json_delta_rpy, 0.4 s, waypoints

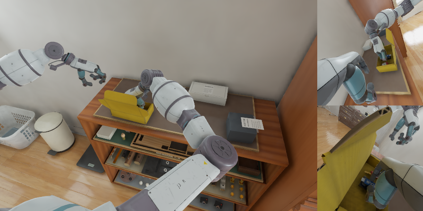R 759 -15 29, -1 0 -100, 1 100 0, 6, tips 25 39 133, 27 74 135, 9 55 81. L 783 206 151, 6 -12 -99, -42 90 -13, 21, tips 24 -29 133, 25 -87 135, 8 -54 93. Base. Camera 134 -401 715, 69 26 -68, 31 -95 -5

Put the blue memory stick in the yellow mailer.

{"right": {"position": {"x": 0.0, "y": 0.0, "z": -1.8}, "rotation": {"roll": 0.1, "pitch": 0.1, "yaw": -0.8}, "grip": 0.07, "thumb": {"thumb_x": 0.1, "thumb_y": -1.3, "thumb_z": -0.1}, "index": {"index_x": 0.1, "index_y": 0.9, "index_z": -0.3}, "middle": {"middle_x": 0.0, "middle_y": 0.1, "middle_z": 0.0}}, "left": {"position": {"x": -0.1, "y": 0.4, "z": -0.4}, "rotation": {"roll": 0.0, "pitch": -0.1, "yaw": -0.2}, "grip": 0.19, "thumb": {"thumb_x": 0.1, "thumb_y": 0.3, "thumb_z": 0.1}, "index": {"index_x": -0.3, "index_y": 0.0, "index_z": -0.1}, "middle": {"middle_x": 0.0, "middle_y": -0.2, "middle_z": -1.3}}, "base": {"forward": -0.6, "left": 0.1, "turn_left": 0.0}}
